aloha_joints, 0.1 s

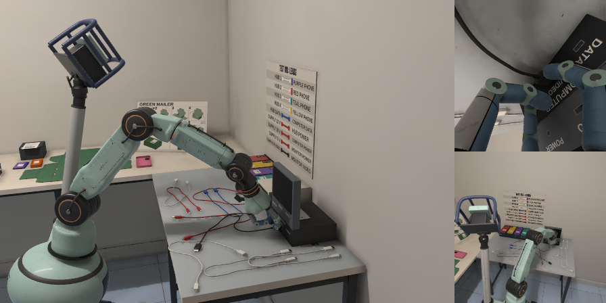R joints 22 22 85 22 39 -36, 606 -194 33, 42 1 -91, 91 1 42, 30, tips 0 17 114, 22 14 142, -22 13 142. Torso joints 74. Base. Camera 171 -1407 710, 22 93 -30, 97 -24 -2
[0.388, 0.386, 1.492, 0.390, 0.680, -0.629, 0.21, 0.000, 0.017, 0.114, 0.022, 0.014, 0.142, -0.022, 0.013, 0.142, 0.074, 0.000, 0.000, 0.000]

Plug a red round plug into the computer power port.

[0.377, 0.312, 1.543, 0.302, 0.678, -0.440, 0.28, 0.000, -0.021, 0.132, 0.025, 0.014, 0.132, -0.025, 0.015, 0.133, 0.074, 0.000, 0.000, 0.000]
